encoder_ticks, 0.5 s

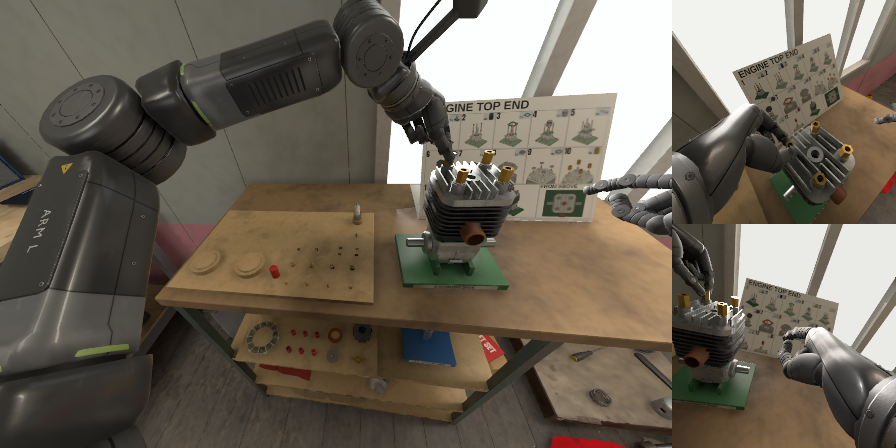R joints -18 117 38 122 -104 24 -110, 528 -192 179, 29 48 -82, 92 9 38, 0, tips 33 78 94, 29 110 121, 5 40 64, -10 38 59, -22 37 55. L joints 133 33 -98 89 98 -57 70, 586 32 243, 0 -50 -87, -100 2 -1, 0, tips 21 -35 124, 17 -53 124, 7 -46 71, -9 -40 60, -22 -40 54. Torso joints 170. Base. Head 25 30. Camera 168 38 410, 68 37 -64, 41 -91 -8
1845,3378,2478,3432,862,2321,794,0,33,78,94,29,110,121,5,40,64,-10,38,59,-22,37,55,3562,2421,933,3065,3161,1397,2844,0,21,-35,124,17,-53,124,7,-46,71,-9,-40,60,-22,-40,54,170,0,0,2048,2332,2390

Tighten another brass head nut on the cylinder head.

1843,3380,2478,3429,866,2318,790,0,32,78,94,29,110,121,5,40,64,-10,37,59,-22,37,55,3528,2422,962,3036,3209,1398,2736,0,21,-72,105,24,-21,104,6,-46,66,-10,-41,57,-22,-42,51,170,0,0,2048,2331,2390
